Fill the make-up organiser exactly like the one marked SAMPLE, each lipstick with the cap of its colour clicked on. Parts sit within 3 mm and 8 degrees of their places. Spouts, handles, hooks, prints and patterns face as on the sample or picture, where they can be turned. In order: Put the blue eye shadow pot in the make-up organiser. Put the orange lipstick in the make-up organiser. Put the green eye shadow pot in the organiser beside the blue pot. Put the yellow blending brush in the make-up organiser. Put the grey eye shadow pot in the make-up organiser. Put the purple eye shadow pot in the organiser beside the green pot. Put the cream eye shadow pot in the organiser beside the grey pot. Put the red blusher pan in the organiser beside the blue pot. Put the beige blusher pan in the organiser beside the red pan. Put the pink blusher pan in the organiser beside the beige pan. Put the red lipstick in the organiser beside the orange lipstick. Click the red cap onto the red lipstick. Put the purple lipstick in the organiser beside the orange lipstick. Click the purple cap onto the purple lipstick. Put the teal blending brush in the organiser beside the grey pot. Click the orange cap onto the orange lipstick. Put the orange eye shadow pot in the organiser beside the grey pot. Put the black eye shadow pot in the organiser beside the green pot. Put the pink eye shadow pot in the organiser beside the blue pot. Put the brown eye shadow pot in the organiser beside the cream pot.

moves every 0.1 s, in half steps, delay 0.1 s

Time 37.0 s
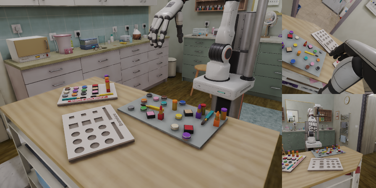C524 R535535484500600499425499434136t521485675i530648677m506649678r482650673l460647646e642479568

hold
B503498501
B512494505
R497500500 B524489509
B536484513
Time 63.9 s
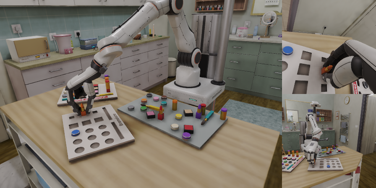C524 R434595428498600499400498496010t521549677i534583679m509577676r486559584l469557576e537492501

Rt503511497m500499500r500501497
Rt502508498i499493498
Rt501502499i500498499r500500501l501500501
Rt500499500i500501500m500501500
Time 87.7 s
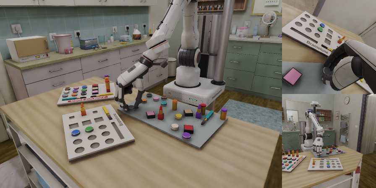C524 R486597437500600500404500473023t521544676i533589678m509587677r486557590l470557581e565478524

R498476491t500507498i500496499m500497499r500501496l500501497
R493472477r500501496l500500497
R484476452m500496499r500501496l500501497
R478488428t501507498i499495499r500501496l500501497
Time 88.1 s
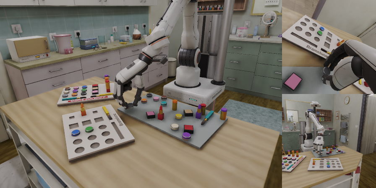C524 R485592433500600500404500473022t521545676i534589677m509587677r486558584l470557576e565478524

R474496411t501508498r499501497l500501497
R473500404t501509498i499495499r499501497l500501497
R473498401t501510498m499496499r499502498
R473498401i499494499
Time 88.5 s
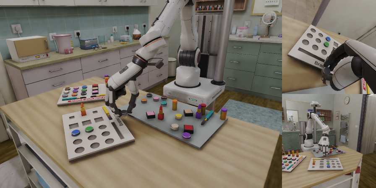C524 R479591414501600501404501473022t521545676i534589678m509587677r486559580l469559573e557482510

R471498399499498501500m500495498r500502499
R471500399t501511497i499492498m500495498
R474502411
R479506422
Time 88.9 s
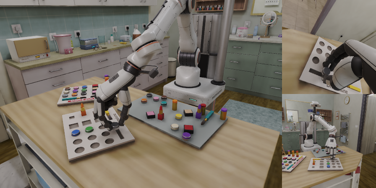C524 R473592391501600502404501472021t521545676i534588678m509586677r486561579l469559572e550492493

R483508445
R489506467
R494502487
hold
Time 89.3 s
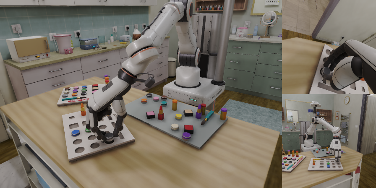C524 R470594380501600501404501472021t521545676i534588678m509586677r486561579l469559572e545500482

hold
hold
hold
R501500504
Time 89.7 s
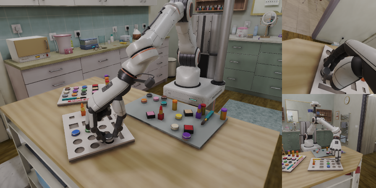C524 R470594380500600500404500472021t521545676i534588678m509586677r486561579l469559572e545501482

R501502504
R501504504
R500504503
hold
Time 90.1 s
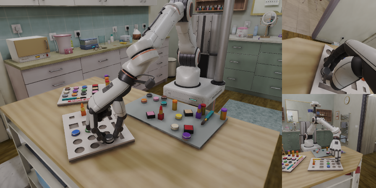C524 R470595380500600500404500472021t521545676i534588678m509586677r486561579l469559572e545500482

R500502503t501508498i499494498m500497499
Rt500503500i500498500m500499500
Rt500499500i500501500m500501500
Rt500499500i500502500m500501500
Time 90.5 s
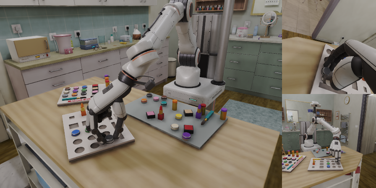C524 R470596380500600500404500472022t521544677i534588678m509586678r486561579l469559572e545501482

R500500500t500499500i500502500m500502500
Rt500498500i500502500m500503500
R500498503t500497500i500503500m500503500
R501492504i500504500
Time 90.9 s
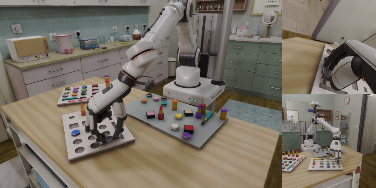C524 R470596380500600500404500472026t521542676i534591678m509589678r486561579l469559572e545501482

R503484503
R515476502i500501500m500502500r500498503l500499502
R534476502t501499500m500503500r500497509l501497508
R559484503i499500500r500499507l500499506
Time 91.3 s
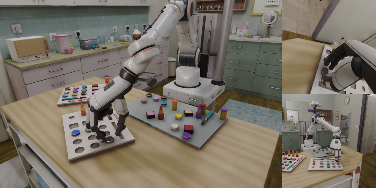C524 R472592380500600500404500472031t521540676i534594678m509592678r486559581l469558573e546500483

R580494506t500499500m500502500r500499504l500499503
R593498505r500500503l501498504
R597498507l502498504
R600498507r500500503l501499505
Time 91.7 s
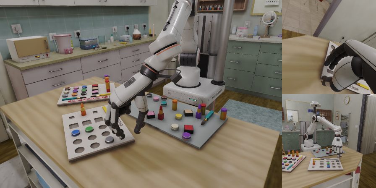C524 R490591381500600500404499472033t521539676i533594678m509594678r486558589l469555581e554495486

R600498507r500500503
R600500504r500500503
R602500505
R602498505r500499502
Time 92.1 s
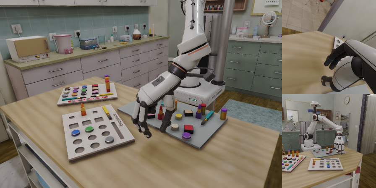C524 R512591381499600500404499472034t521539676i533594678m509594678r486558592l470555584e562491490

R597496507
R583498506
R569500505
R544498504
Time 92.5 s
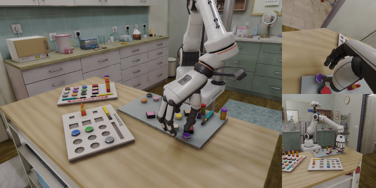C524 R532591382499600500404499472034t521539676i533594678m509594678r486557594l470555584e569489492

R521498503
R507498502
hold
hold
hold
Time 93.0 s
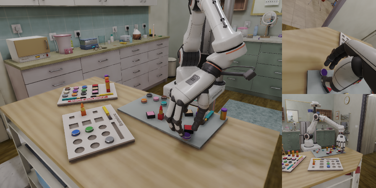C524 R537591382500600501404500472034t521539676i533594678m509594678r486557594l470555584e571489492

hold
R499506501
R497514500
R499520501
R499518501t500502500i500497500m500498500
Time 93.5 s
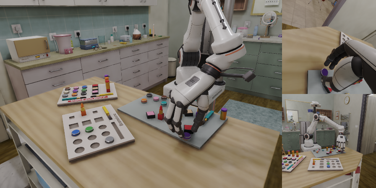C524 R537593382500600501404500472034t521539676i533594678m509594678r486557594l470555584e571489491

R500514503t500504500i500495500m500495500
R500508503t500504500i500494500
R500502503t500504500i500494500m500495500
Rt500504500i500495500m500495500
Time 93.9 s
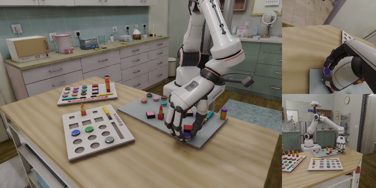C524 R537597382500600501404500472026t521542676i533589678m509590678r486557594l470555584e571490490

Rt500500499i500498500m501500500
Rt500505499i499497499m500499499r500500498l500500499
Rt501510497i499495498m500497498r500500496l501501496
Rt501512497i499494498m500495498r500500496
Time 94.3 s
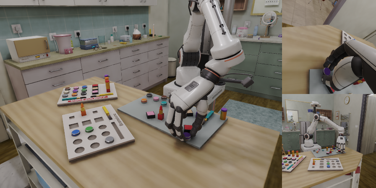C524 R537597382500600501404500472024t521543676i534587679m509588678r486557594l470555584e571490490

R500496503r500500496l501501496
R500488503t501511497i499493498m500495498r500500496l501501496
R496478504t501509498r500500496
R481464503t501507498i499495498m499497499r500501496l500501497
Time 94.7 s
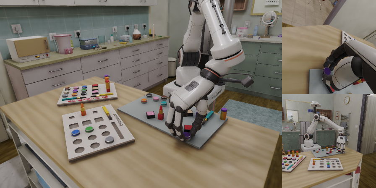C524 R537596382500600501404500472022t521545676i534587678m509588677r486557588l470557579e571490490

R460460504r500501496l500501497
R433468504t501508498r499501496l500501497
R413484505m500497499r499501497l500501497
R401494506
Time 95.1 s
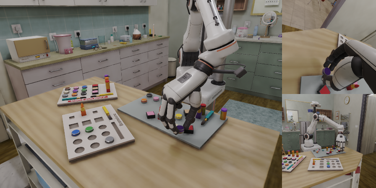C524 R528589382500600501404500472022t521544676i534587678m508587677r486558583l470558575e568489492

R398496506t501509498i499494499r500502498l500501498
R396498507t502511498m500496499
R393498507t502512497i499493498r500502499
R393498507m500495498r499502499
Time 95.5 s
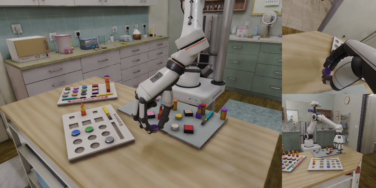C524 R506588383501600501404501472022t521544676i534587678m508587677r486559580l469559572e561490491

R395496506t501511497
R396498507i499492498
R395498506
R395502506
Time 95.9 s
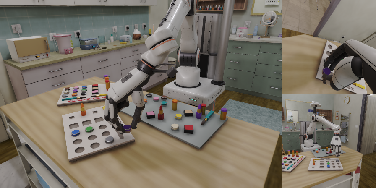C524 R483588384501600501404501472021t522545676i534587678m509587677r485561579l469559572e552494488

R398506506
R411514505
R426520505
R452518503
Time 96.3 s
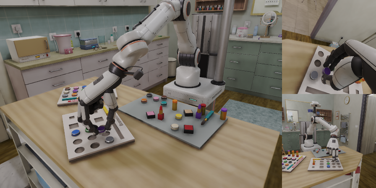C524 R461590385501600501404501472021t522545676i534587678m509587677r485561579l469559572e542500485

R476510503
R491502502
hold
hold
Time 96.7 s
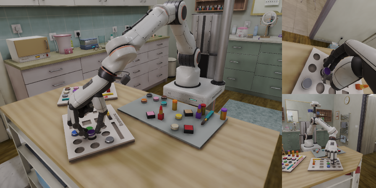C524 R453593385500600500404501472021t522545676i534587678m509587677r485561579l469559572e538503483

hold
hold
hold
R503502503
R504504502
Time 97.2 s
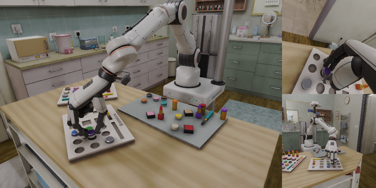C524 R453593385500600500404500472021t522545676i534587678m509587677r485561579l469559572e539503483

R503506500
R501506501
R500506503
R500504503t501508498i499494498m500497499
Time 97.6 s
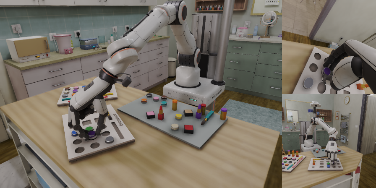C524 R454595385500600500404500472021t522545676i534587678m509587677r485561579l469559572e539503483

R500502503t500503500i499498500m500499500
Rt500499500i500501500m500501500
Rt500499500i500502500
Rt500499500i500503500m500502500
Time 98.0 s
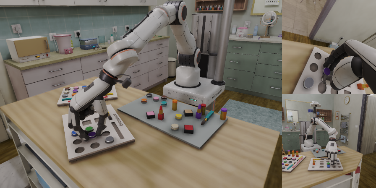C524 R454595385500600500404500472023t521543677i534587679m509587678r485561579l469559572e538503483

Rt500498500i500503500m500503500
Rt500497500i500504500m500504500
R500494503i500504500
R503486503t501497500m500501500
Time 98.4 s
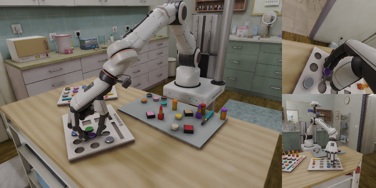C524 R454596385500600500404500472028t521542676i534590678m509591678r485561579l469559572e538503483

R515476505500498500500t500499500i500503500r501499502l500499502
R532474506500496500500m500501500r501498506l500498505
R556482509500492500500m500502500r501498504l501496506
R576492513500490500500r500498509l500498507
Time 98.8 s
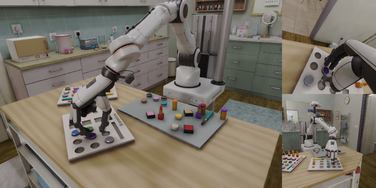C524 R457592386500600500404500470033t521539676i534594678m509592678r486560582l469558574e541501485

R590496516500488500500
R597498518499488499500r499499506l501501504
R598498517500488497500r499500503
R598498517501486499500r500500503l501500502
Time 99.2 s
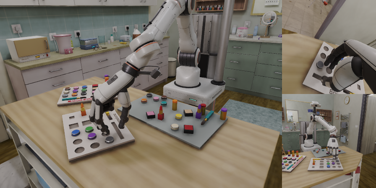C524 R476591389499600499407499462034t521539676i534595678m509594678r486557591l469556581e550492492

R598498517501486499500l500499502
R598500517501486499500
R597498518500488497500
R597498518500488497500l501500501
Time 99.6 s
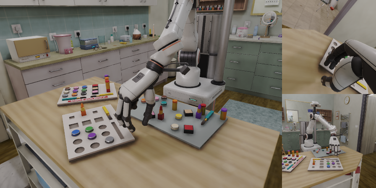C524 R497591392499600500412499453034t521539676i534595678m509594678r486557594l469556584e559486500

R595498516500486497500
R595500516501486499500
R583498514501490499500
R566498511502492496500
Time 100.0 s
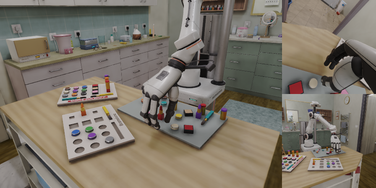C524 R518591395499600499417499445034t521539676i534595678m509594678r486557594l470555585e566482508

R541498506502494496500
R521498505
hold
hold
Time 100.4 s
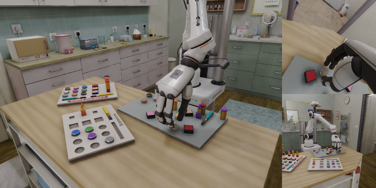C524 R529591397499600500419500441034t521539676i534595678m509594678r486557594l470555585e568481511

R499498501
hold
R499500501500498500500
R499506501
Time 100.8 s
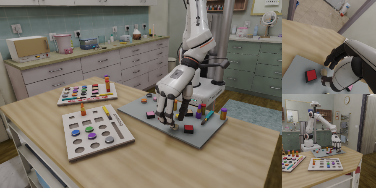C524 R529591397500600500419500441034t521539676i534595678m509594678r486557594l470555585e568481511

R499514501
R499520501
R500520503t500502500i499496500m500498500
R501514501t500505500i500494500m500492500
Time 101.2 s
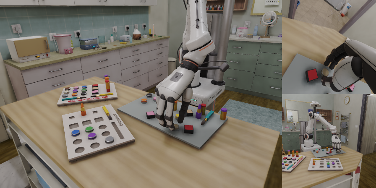C524 R529595396500600500420500440034t521539676i534595678m509594678r486557594l470555585e568481509

R501506501i500494500m500496500
R500502503t500504500i500494500m500495500
Rt500501500i500499500m500499500
Rt500504499i499498499m500498499r500500498l500500498
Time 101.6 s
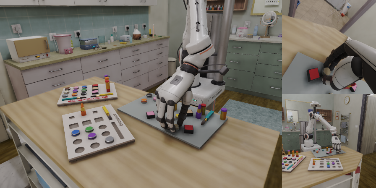C524 R529597396500600500420500441024t521543677i534588678m509589678r486557594l470555585e568482508

Rt501508497i499497498m500497498r500500496l501500496
Rt501508498r500500496
Rt500508498i499495499m500495499r500500496l501501496
R499496501r500500496l501501496
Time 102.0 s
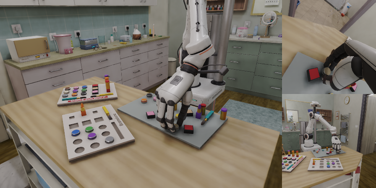C524 R529597396500600500420500441022t522544676i534588678m509588677r486557591l470556581e568482508

R499490501r500500496
R497482503r499501496l500501497
R492466500r499501496l500501497
R479452495500496500500
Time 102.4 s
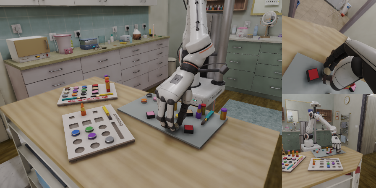C524 R529595396500600500420500441022t521544676i533587678m509587678r486557586l470557577e568481509

R461442489500492500500r500501496l500501497
R443438487500490500500
R429442481499488499500t500509498r500502497l500501498
R418448477499486499500t501510497i500495498m500495498l500501499
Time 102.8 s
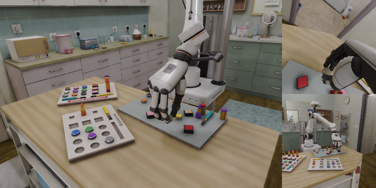C524 R521584394500600500423500437022t521544676i533587678m509587678r486558581l469558573e566481511

R415462477500486500500t501511497i499494498r499502499
R415474477499486501500r499502499
R415490477499486501500
R416500476499484501500
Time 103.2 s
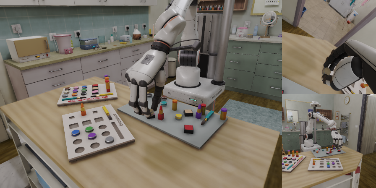C524 R503575388501600501430501429021t521544676i534587678m509587678r486560580l469559572e560483507

R416510476499484501500
R415518477499486501500
R415532477497486500500
R418542477497486500500
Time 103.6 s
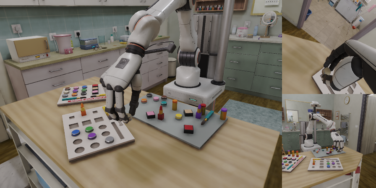C524 R484577382501600501439501421021t521544676i533587678m509587678r485561579l469559572e550489498

R419550479497486503500
R423550480497486503500
R436546482497490500500
R451536487497492500500
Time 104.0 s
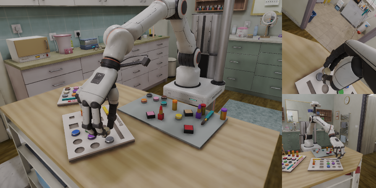C524 R466587377500600501448501414021t521544676i533587678m509587678r485561579l469559572e538499488

R472524493
R486514496497498503500
R497506500
hold
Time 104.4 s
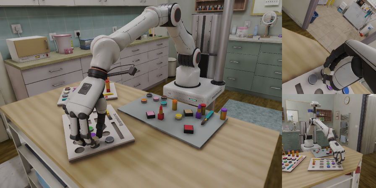C524 R458593375501600500452500412021t521544676i533587678m509587678r485561579l469559572e532505485

hold
hold
hold
R500502500
